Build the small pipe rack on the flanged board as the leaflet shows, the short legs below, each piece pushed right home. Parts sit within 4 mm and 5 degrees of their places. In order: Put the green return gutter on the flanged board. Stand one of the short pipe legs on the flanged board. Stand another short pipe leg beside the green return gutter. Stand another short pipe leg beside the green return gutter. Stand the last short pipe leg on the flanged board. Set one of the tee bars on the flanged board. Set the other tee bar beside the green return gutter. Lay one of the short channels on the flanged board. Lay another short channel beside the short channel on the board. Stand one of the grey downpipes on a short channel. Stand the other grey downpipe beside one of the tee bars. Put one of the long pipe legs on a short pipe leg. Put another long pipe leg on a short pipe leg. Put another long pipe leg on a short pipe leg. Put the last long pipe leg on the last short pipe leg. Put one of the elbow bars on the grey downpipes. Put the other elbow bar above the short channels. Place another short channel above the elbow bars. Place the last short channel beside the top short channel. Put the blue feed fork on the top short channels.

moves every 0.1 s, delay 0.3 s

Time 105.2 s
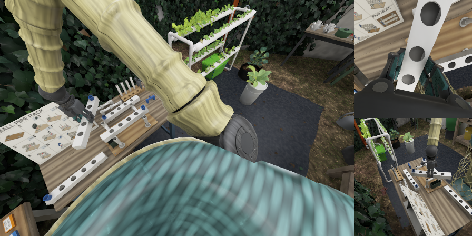C556 R363652345500600500600500503046e439501336

R516501508500518500500
R517502509500518499500
R518502509500518499500
R518503509501518500500
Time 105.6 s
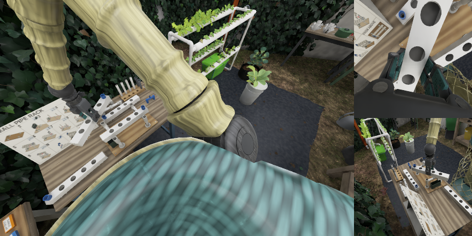C556 R370653349499600500597501474046e440498334

R519504508501518500500
R520505508500518500500
R520507508500517500500e503499503
R517509507500514500500e501502504
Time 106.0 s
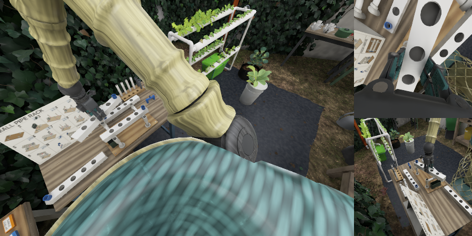C556 R377655352500600500587500451046e440496332

R512512504500508500500e497505502
R505512501500504500500
R501508499
R500504500
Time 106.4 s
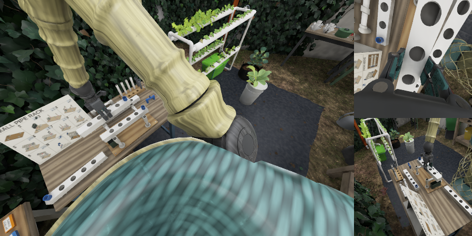C556 R385659356500600500573500432046e440497333

hold
R500500500
hold
hold
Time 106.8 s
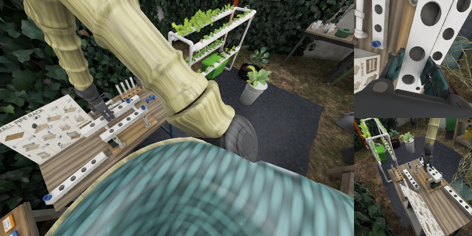C556 R386662356500600500572500431046e439499333

hold
hold
R510501509
R519504519
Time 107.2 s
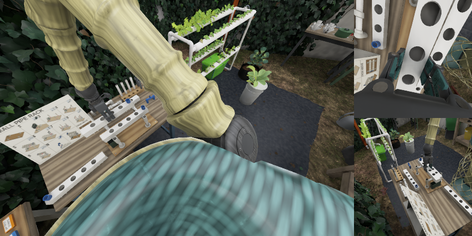C556 R385662356500600500572500431046e439499333

R523509524500501500500
R522514522
R514516513
R504516504
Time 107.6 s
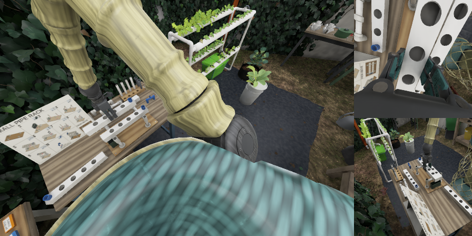C556 R391664362500600500572500431046e442500339

R500516499
R500516499500500500500
R500517500
R500515501
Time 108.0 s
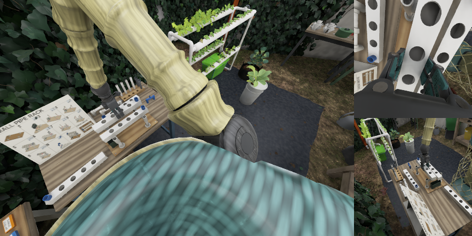C556 R396672366500600500572500430046e440505343

R500509500
Re501503504
hold
hold
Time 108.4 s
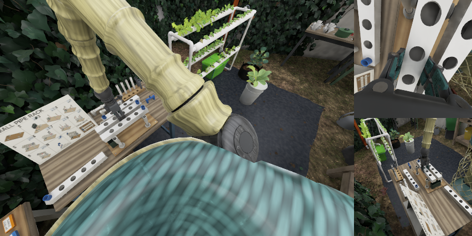C556 R395678366500600500572500430046e438510344

R500503499500500500510
R500503499500500500506
R500502499
hold
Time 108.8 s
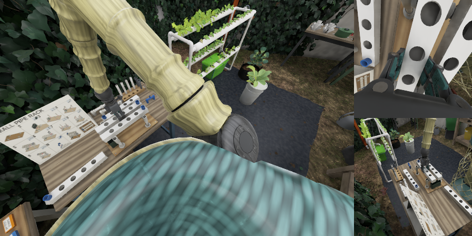C556 R395678367500600500572500430046e438510345

hold
hold
hold
hold
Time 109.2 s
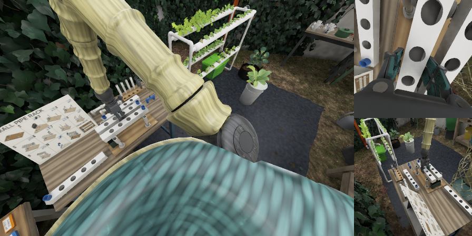C556 R395679366500600500572500430056e438510345

hold
hold
R500485500
R500472503
